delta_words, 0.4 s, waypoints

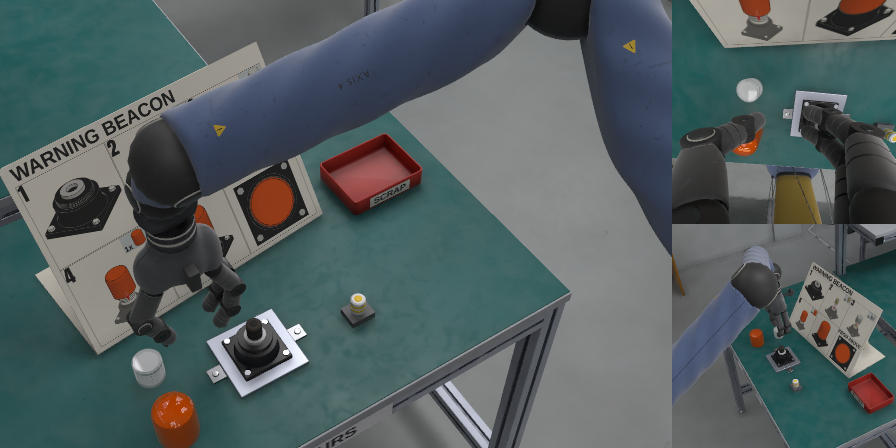R -199 967 677, 0 100 1, 83 0 56, 49, tips 0 -36 176, 15 35 178, -15 35 178. Camera 1080, 0 75 66, 100 1 0

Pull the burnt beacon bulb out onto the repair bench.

R right 72 up 6 away 16 tipaway 0 open 1t500500500i500500500m500500500
